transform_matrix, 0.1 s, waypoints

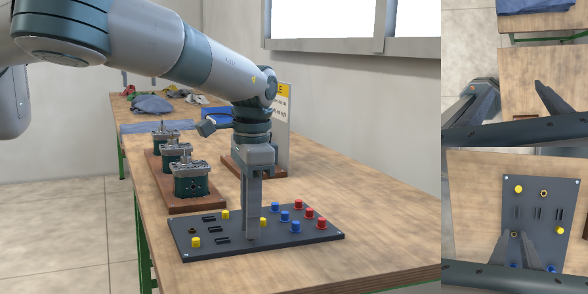R 554 -441 33, 0 0 -100, 9 100 0, 25. L 449 492 214, 0 1 -100, 99 10 0, 95. Base. Camera 310 -1114 368, 26 93 -25, 96 -27 -1
right matrix: -0.996 0.088 -0.001 0.554 0.088 0.996 0.004 -0.441 0.002 0.004 -1.000 0.033; gripper: 0.025
left matrix: -0.102 0.995 -0.002 0.449 0.995 0.102 0.009 0.492 0.010 -0.001 -1.000 0.214; gripper: 0.095
base: 0.000 0.000 0.000

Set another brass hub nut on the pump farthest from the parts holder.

right matrix: -0.996 0.089 -0.003 0.554 0.089 0.996 -0.002 -0.441 0.003 -0.003 -1.000 0.026
left matrix: -0.099 0.995 0.002 0.449 0.995 0.099 0.008 0.493 0.008 0.003 -1.000 0.213
